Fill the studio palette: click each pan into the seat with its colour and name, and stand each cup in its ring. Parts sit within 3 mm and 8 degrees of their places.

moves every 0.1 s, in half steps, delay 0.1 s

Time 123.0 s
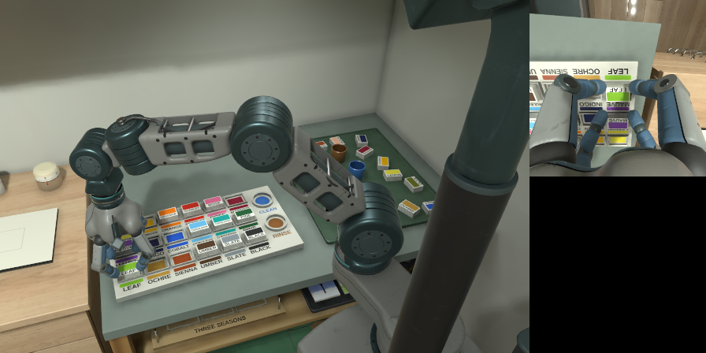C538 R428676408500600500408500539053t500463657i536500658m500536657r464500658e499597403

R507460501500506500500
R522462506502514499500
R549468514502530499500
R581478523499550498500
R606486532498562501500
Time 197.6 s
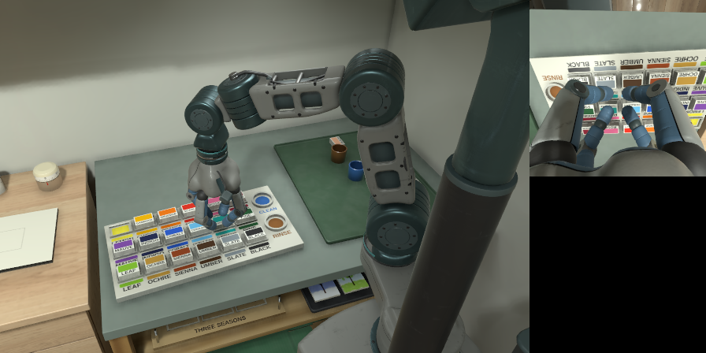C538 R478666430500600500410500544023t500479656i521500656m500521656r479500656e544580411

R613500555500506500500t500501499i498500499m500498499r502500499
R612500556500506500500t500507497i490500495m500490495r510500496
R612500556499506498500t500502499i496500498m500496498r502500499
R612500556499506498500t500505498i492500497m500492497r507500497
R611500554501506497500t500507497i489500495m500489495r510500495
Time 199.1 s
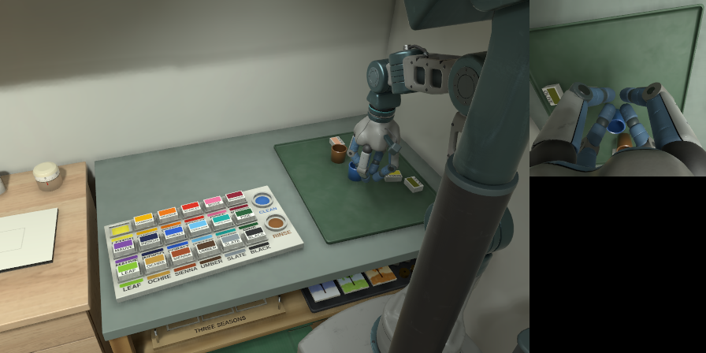C538 R568671475499600500418500558017t500482657i518500658m500518657r482500658e588578412

R579522541501506497500
R553518528502504499500
R533512517502504499500
R516506507
hold
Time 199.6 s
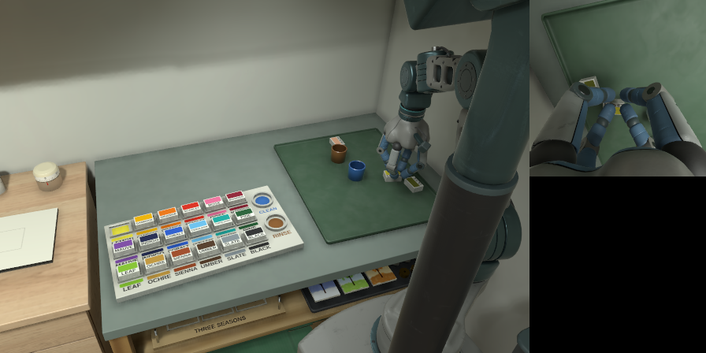C538 R587676485500600500421500562017t500482657i518500658m500518657r482500658e592581419

hold
hold
R496518502
R496534502
R498540501
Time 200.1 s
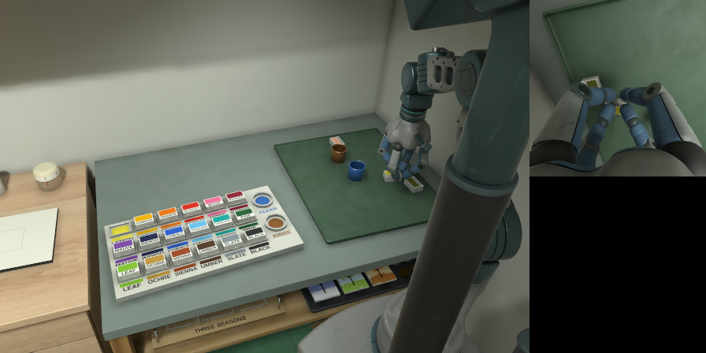C538 R587678485500600500421500562017t500482657i518500658m500518657r482500658e592581420

R500534500
R500526500
R498516501
R499510503
R499506507
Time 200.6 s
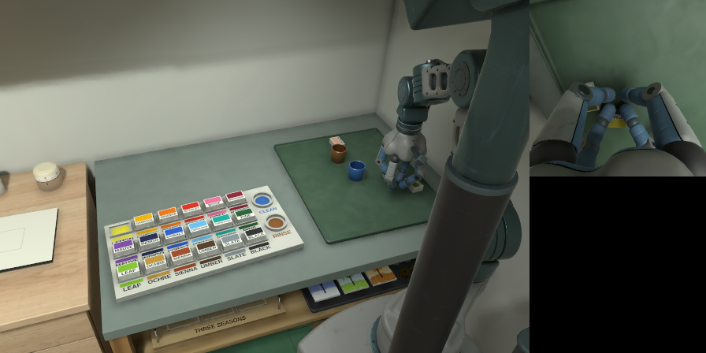C538 R587686485500600500421500562017t500482657i518500658m500518657r482500657e592583424

R498502512
R497500514
R498500520
R498500527
R499500524
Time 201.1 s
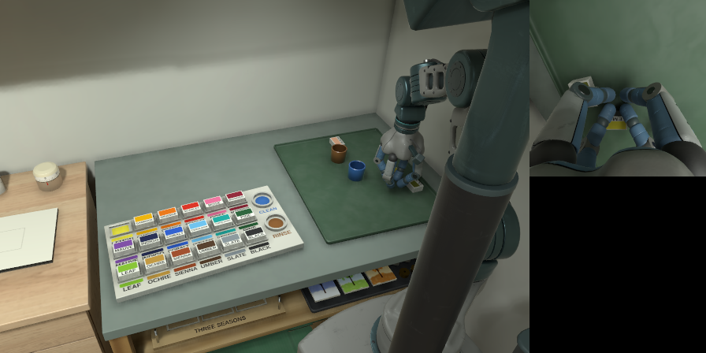C538 R586687488500600500421500562017t500482657i518500658m500518657r482500657e591584427

R500498515
R500490504
R499480498t500494500i506500500m500506500r494500500
R499472498t500482500i518500500m500518500r482500500e507496486
R500466504
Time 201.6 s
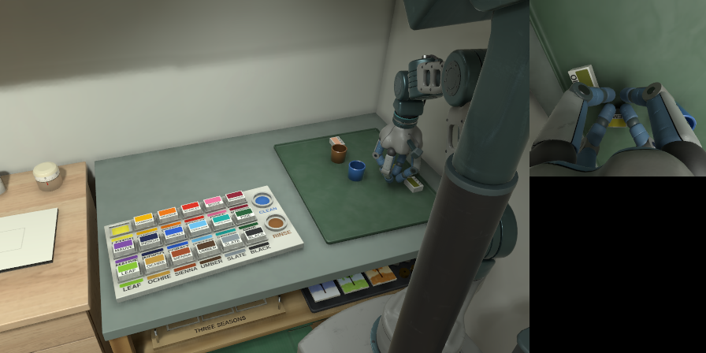C538 R586685492500600500421500562019t500481657i519500658m500519657r481500658e591585428

R502470514i513500500m500513500r487500500
R499476524
R500484532
R504490535
R502496532
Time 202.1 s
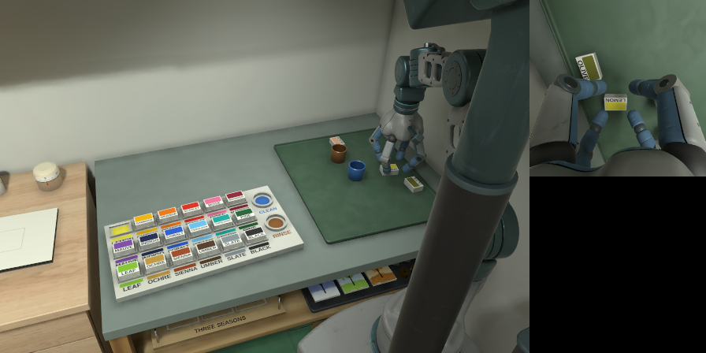C538 R586677496500600500421500562053t500464657i536500658m500536658r464500658e591585429

R499500524
R501500513
hold
R500500500
hold
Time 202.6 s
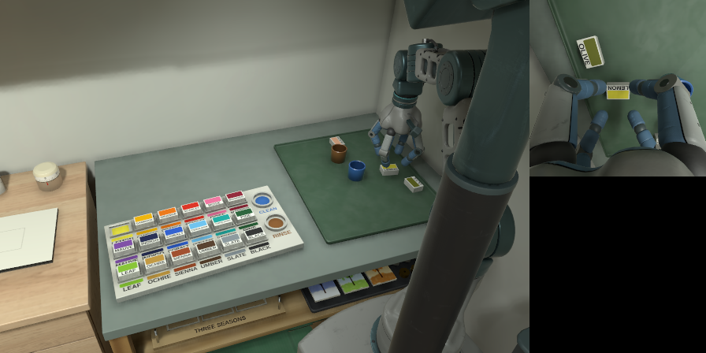C538 R586677502500600500421500562054t500464657i536500658m500536658r464500658e590587434

R498504501
R498516501
R499532503
R499536503
R500532500
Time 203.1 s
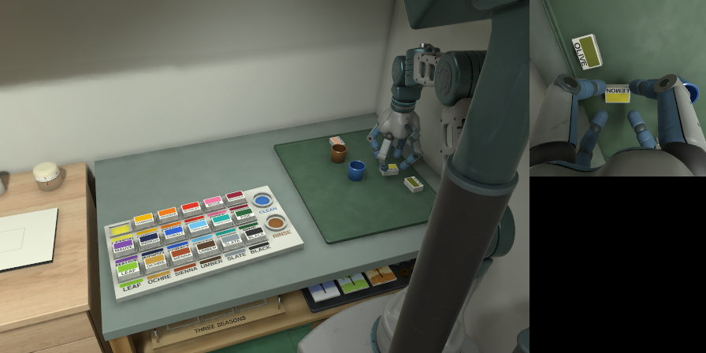C538 R586682502500600500421500562054t500464657i536500658m500536658r464500658e590588435

R500522500
R500516500
R500510500
Rt500505500i494500500m500495500r506500500
hold
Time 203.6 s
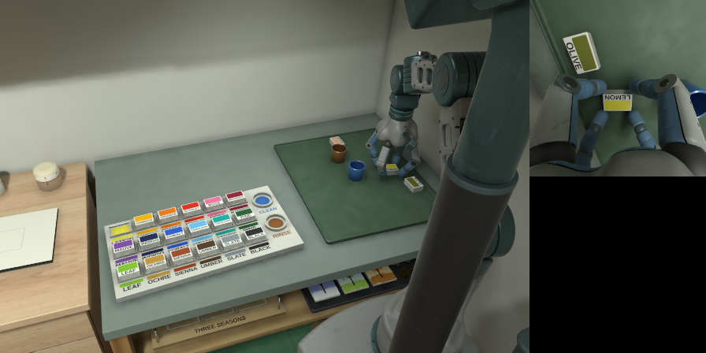C538 R586686502500600500421500562054t500464657i536500658m500536658r464500658e590590437

Rt500505500i494500500m500495500
Rt500501500i498500500m500499500r501500500
Rt500505498i492500497m500492497r508500497
Rt500509496i485500494m500485494r515500494
R500496500t500512495i480500491m500480492r520500491
R500478500r519500492
R497458499m500482493
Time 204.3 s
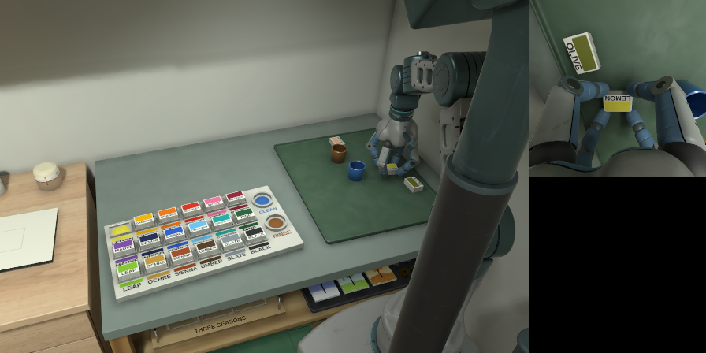C538 R586686502500600500421500562043t500469657i531500657m500531657r469500657e590590437

R485450495i482500493
R467454488500498500500
R437460478500496500500
R409468468500496500500
R389478461498494501500
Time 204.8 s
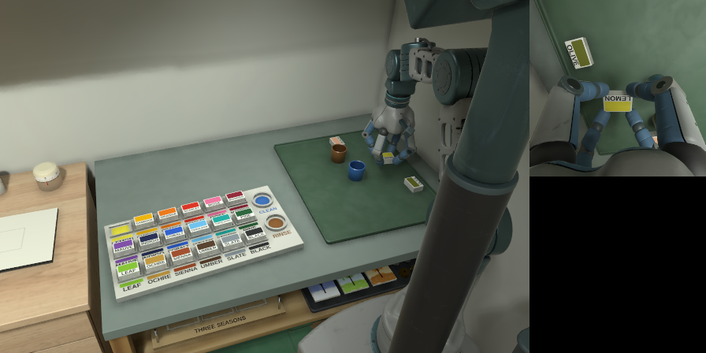C538 R579675500500600501421499561043t500469657i530500657m500531657r469500657e587585431

R381486458498494501500
R379494457500494500500
R377498458500496500500e456498488
R377500458498496501500e455500495
R379500457498494501500e450500499
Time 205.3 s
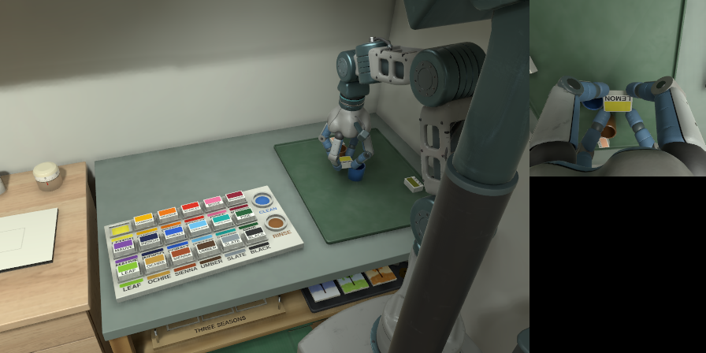C538 R547671488500600501418500557043t500469657i530500657m500531657r469500657e575582425

R376500456500494500500e445500499
R376500456500494500500
R379500457498494501500
R377500458499494503500
R377500458501494502500
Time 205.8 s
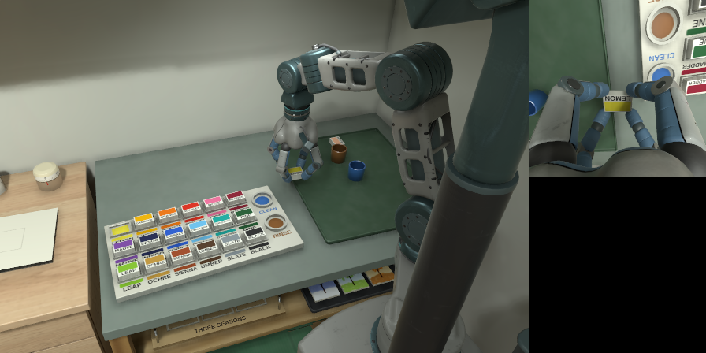C538 R515671476501600500415500553043t500469657i530500657m500531657r469500657e560583425

R379500457
R379500457500496500500
R377500458500494500500
R377500458500494500500
R379500457501494502500
